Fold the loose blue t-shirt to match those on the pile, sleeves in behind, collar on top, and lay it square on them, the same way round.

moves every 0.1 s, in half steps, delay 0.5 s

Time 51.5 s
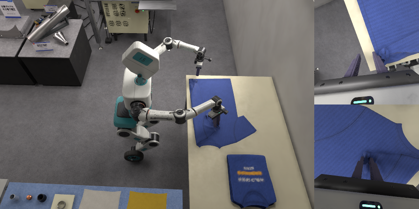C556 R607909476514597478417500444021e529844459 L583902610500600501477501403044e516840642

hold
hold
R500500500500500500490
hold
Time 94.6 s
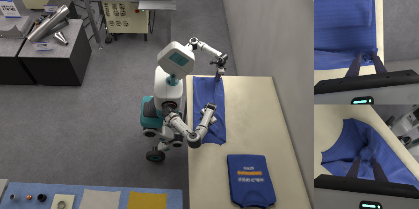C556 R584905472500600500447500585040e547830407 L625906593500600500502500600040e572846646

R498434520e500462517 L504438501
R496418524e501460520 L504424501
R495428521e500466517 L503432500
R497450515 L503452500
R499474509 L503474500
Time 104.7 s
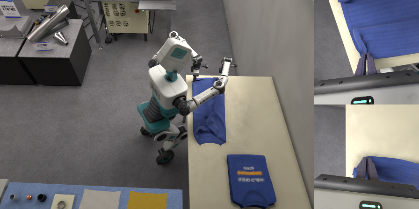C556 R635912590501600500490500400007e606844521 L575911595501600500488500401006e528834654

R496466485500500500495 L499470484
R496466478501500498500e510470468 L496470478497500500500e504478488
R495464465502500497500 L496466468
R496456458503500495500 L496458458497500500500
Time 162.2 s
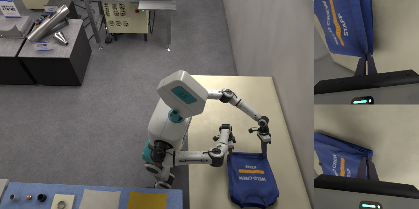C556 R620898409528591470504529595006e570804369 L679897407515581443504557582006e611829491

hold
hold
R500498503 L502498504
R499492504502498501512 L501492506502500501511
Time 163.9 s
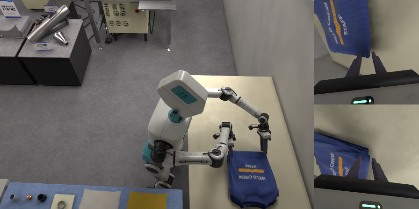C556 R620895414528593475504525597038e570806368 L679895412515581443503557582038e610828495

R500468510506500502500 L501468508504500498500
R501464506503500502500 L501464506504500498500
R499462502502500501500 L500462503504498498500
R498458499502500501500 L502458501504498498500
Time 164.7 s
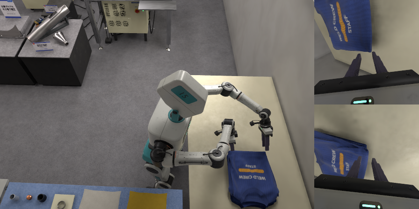C556 R621884418527595482505518598038e569801366 L679884415517582445504555584041e611822500

R498440486498502503500 L503440485510498497500
R497438483496502502500 L503438482510498497500
R495440482496500502500 L500440483510498497500
R496456485 L500456486507500497500
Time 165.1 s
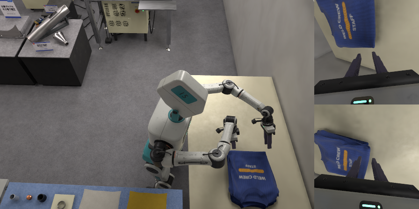C556 R620873417526595482504517598038e569796364 L680873414519584449504551586041e612816500

R498472489 L501474491
R501488496499500502500 L501488496
L501494498500500500500
hold
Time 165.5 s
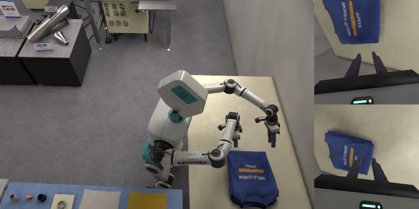C556 R619860414524595480504520598038e567789362 L680860411521587456504545589041e613809495

hold
hold
hold
R503500495500500497500
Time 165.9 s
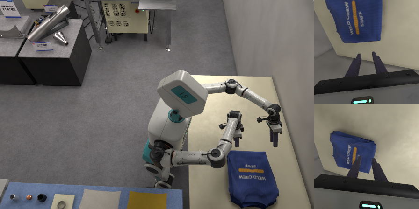C556 R619855412523595479504520598038e566785361 L680855409522588458504543590041e614805492

R508500486501500496500
R517502473503500492500
R525504461502500490500
R532506447503500485500
R539508437505498482500
R548512429507498480500
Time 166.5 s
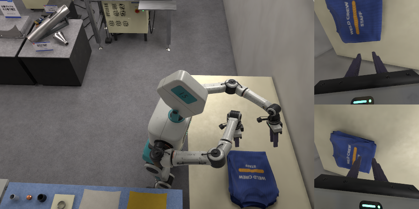C556 R619855411524595479504521598038e566785361 L680854409522588458504543590041e614804492

R553514425506498477500
R553516425506498477500
R552516429505498479500
R553518432504498481500
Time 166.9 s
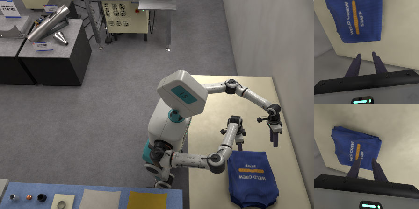C556 R625855403532593481506518598038e564786352 L680854409522588458504543590041e614804492

R554518433504498481500e478522458
R553522435505500482500e481522465
R554520438505500482500
R555524439504498483500
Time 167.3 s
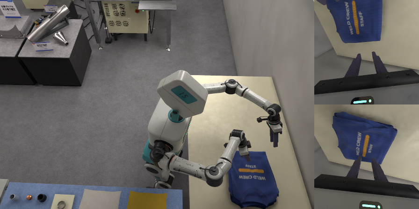C556 R636858387547587486507512599038e559789337 L680855409522588458504543590041e614804492

R561526438504498483500
R564528437504500483500
R567532440504500483500
R565536443503498485500
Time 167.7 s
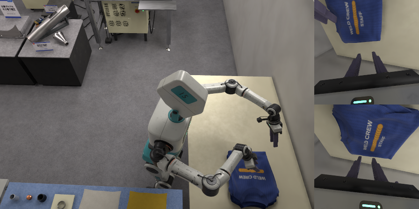C556 R648863372559580489507508599038e555794328 L680855409522588458504543590041e614805492

R561536448502498487500
R552536458504500488500e513534519
R542536468501500491500
R527538482501500496500
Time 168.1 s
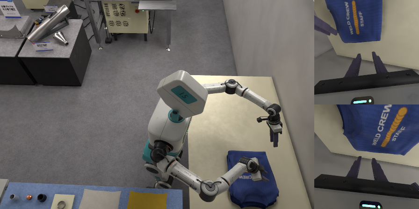C556 R661869358568573493507504600038e553803324 L680854409522588458504543590041e614805492

R516538492
R510536497
R507538497
R504538501
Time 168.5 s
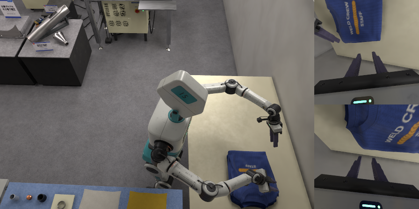C556 R674877346575566495506500600038e555812326 L680855409522588458504542590041e614805492

R501538498
R500534500
R500530500
R500524500
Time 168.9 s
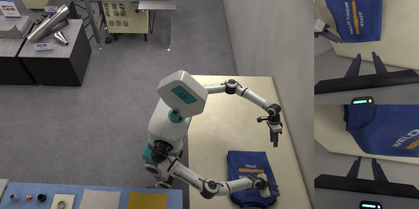C556 R678885343576565495506500600038e557818331 L680854409522588458504542590041e614805492

R500518500
R500514500
R500512500
R500508500500500500500
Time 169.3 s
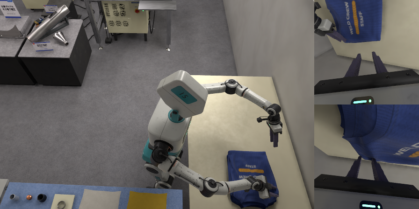C556 R679894343576565495506500600038e558823334 L680854409522588458504542590041e614805492

R500508500
hold
hold
hold
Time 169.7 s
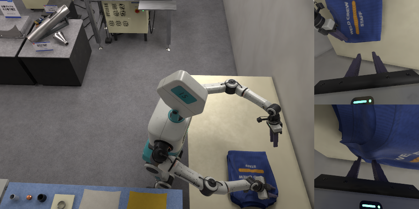C556 R679897343576564495506500600038e558826336 L680854409522588458504543590041e614805492

R498504499
R498500499
R500492500
R500482500
R498470499
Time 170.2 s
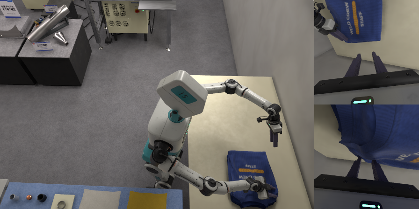C556 R679897343577564496506499600038e558826336 L680854409522588458504543590041e614805492

R497460500
R497454500
R493452503499500502531e494464481
R487448505500500503500e493454478
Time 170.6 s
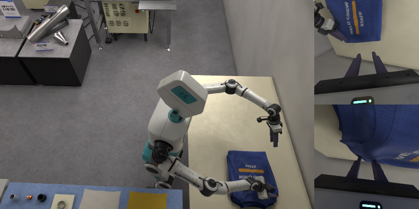C556 R679896343576564495506500600038e558825335 L680855409522588458504543590041e614805492

R479446509501500506500e490456476
R471446514500500507500
R465446519501498508500
R462450520501500508500
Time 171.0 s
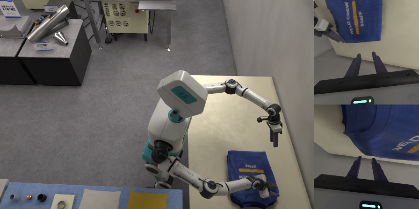C556 R678887343576564495506500600038e557821332 L680854409522588458504543590041e614805492

R460458518500500510500
R456462518500500510500
R450462519501500508500
R443464521501500508500
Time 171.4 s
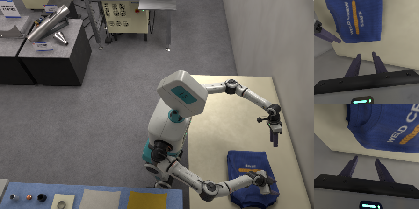C556 R673875345574567495506500600069e555811326 L680855409522588458504543590041e614805492

R439466521500500510500e477462481
R433466522500500510500
R429468524502500511500
R424470525502500511500
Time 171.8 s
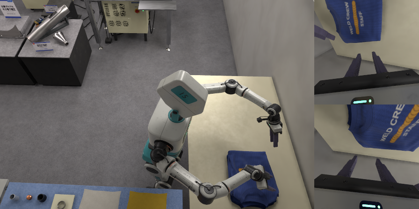C556 R663865349569572495506500600069e551803321 L680855409522588458504543590041e614805492

R419472524501500513500
R413476527501500513500e470466486
R410476527501500513500
R407480528501500513500
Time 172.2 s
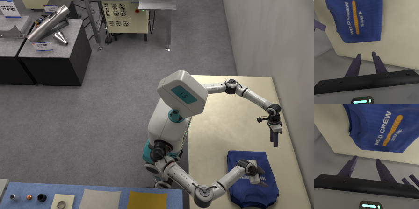C556 R649857354565576496506500600069e545795316 L680854409522588458504543590041e614804492

R410484527501500513500
R421488522502500511500
R436492518501500508500
R456496513501500506500e487486498
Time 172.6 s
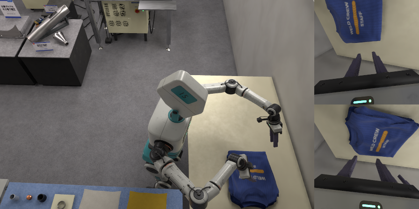C556 R631851360558581496506500600069e538789312 L680855409522588458504543590041e614805492

R474498509501500506500
R488500504
hold
hold
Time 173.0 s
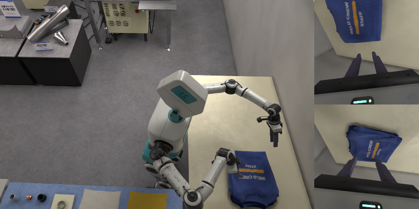C556 R612848365552585497506500600069e531784309 L680854409522588458504543590041e614805492

hold
hold
hold
hold
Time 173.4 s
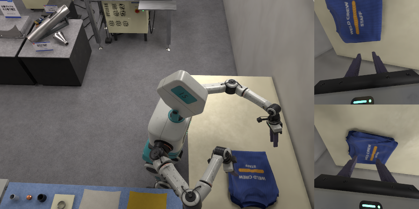C556 R607847366550587497506500600069e529782308 L680854409522588458504543590041e614805492

hold
hold
hold
hold
